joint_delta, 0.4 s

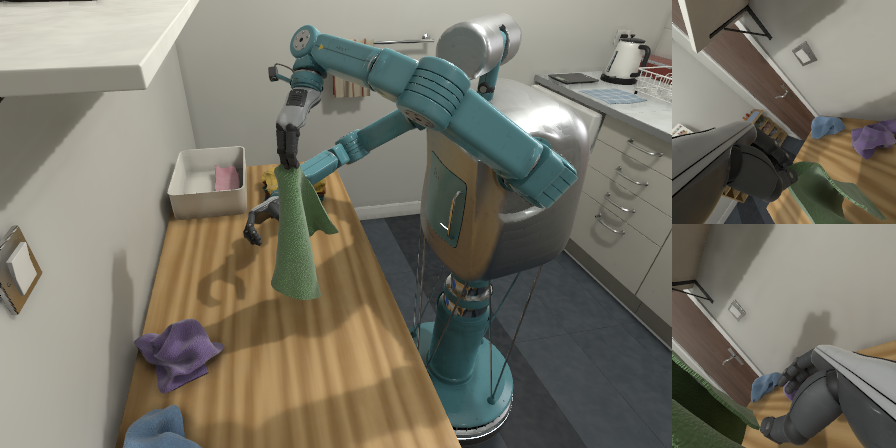R joints 57 29 -60 78 127 -20 9, 595 3 173, -12 98 -17, 99 13 0, 45, tips 15 17 124, 21 77 125, 4 76 125. L joints 135 3 -106 69 92 -115 117, 540 101 413, 4 8 -100, -42 -90 -9, 0, tips 19 -45 121, 21 -58 125, 5 -52 123. Torso joints 276. Base. Camera 625 849 772, -19 -81 -56, -97 22 0

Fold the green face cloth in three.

R514426501433486474482501t500499500i500500500m500500500 Lt502471483i498526488m500508495 B500500500
